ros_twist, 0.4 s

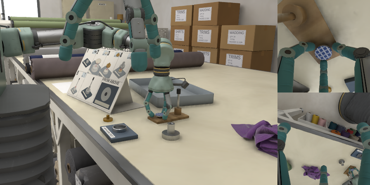R 325 -409 306, 0 0 -100, 0 100 0, 142, tips 0 -82 147, 71 41 147, -71 41 147. L 625 112 26, 0 0 -100, 17 -98 0, 43, tips 0 29 147, 26 -15 147, -26 -15 147. Base. Camera 227 -770 339, 32 92 -23, 94 -33 1

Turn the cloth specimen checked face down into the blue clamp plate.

right_twist: {linear: {x: 0.000, y: 0.000, z: 0.000}, angular: {x: 0.00, y: 0.00, z: 0.00}}
right_gripper: {position: 0.142}
right_thumb: {thumb_x: 0.000, thumb_y: 0.000, thumb_z: 0.000}
right_index: {index_x: 0.000, index_y: 0.000, index_z: 0.000}
right_middle: {middle_x: 0.000, middle_y: 0.000, middle_z: 0.000}
left_twist: {linear: {x: 0.000, y: 0.000, z: 0.000}, angular: {x: 0.00, y: 0.00, z: 0.00}}
left_gripper: {position: 0.020}
left_thumb: {thumb_x: 0.000, thumb_y: -0.019, thumb_z: 0.000}
left_index: {index_x: -0.016, index_y: 0.008, index_z: 0.000}
left_middle: {middle_x: 0.016, middle_y: 0.008, middle_z: 0.000}
cmd_vel: {linear: {x: 0.000, y: 0.000}, angular: {z: 0.000}}
